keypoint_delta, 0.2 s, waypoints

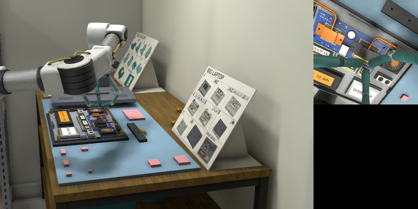R -207 473 1601, 0 100 0, 26 0 -96, 11, tips 0 -12 168, 10 6 168, -11 6 168. Base. Camera 553, 0 27 96, 100 -1 0

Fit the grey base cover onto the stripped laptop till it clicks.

R500500500499501504501501495t500495505i504503505m497502505 B500500500
